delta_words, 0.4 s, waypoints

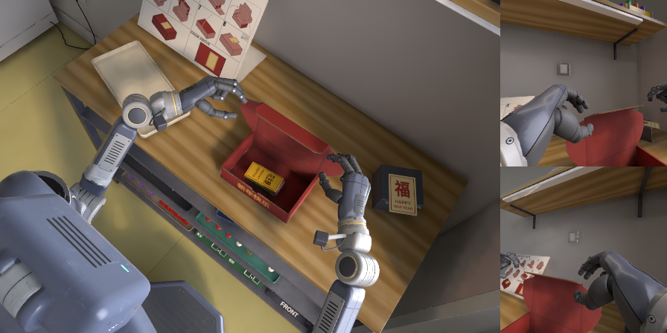R 244 820 408, -35 48 81, 44 -68 59, 30, tips 14 24 124, 24 70 125, 6 69 125, -10 40 66, -21 39 59. L 29 820 567, 87 48 -11, -44 67 -59, 30, tips 14 -24 124, 23 -70 126, 6 -69 125, -10 -41 66, -21 -39 59. Base. Camera 1889, 7 89 44, 100 -8 0

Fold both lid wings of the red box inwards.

R right 52 down 27 away 8 tipnear 23 tipleft 17t500500500m500500500r500500500l500500499 L left 7 down 28 away 53 tipnear 23 tipleft 17 open 1t500500500m500499500r500500499l500500500 B500500500
